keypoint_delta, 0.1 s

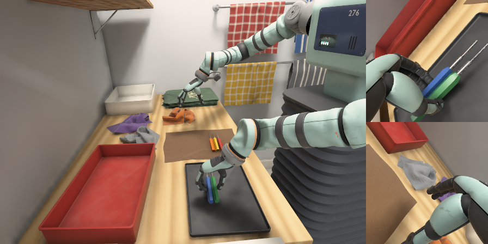R 21 332 888, 0 100 0, -98 0 -19, 81, tips 13 -10 103, 18 89 104, 3 90 105. L 62 434 475, 0 100 0, 100 0 -4, 28, tips 13 -19 105, 18 -59 105, 4 -59 105. Base. Camera 1258, -2 43 90, 100 5 0

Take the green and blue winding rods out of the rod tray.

R500500500500500500500500500 L504492526486499500515499499t500493498i500505499m500503499 B500500500
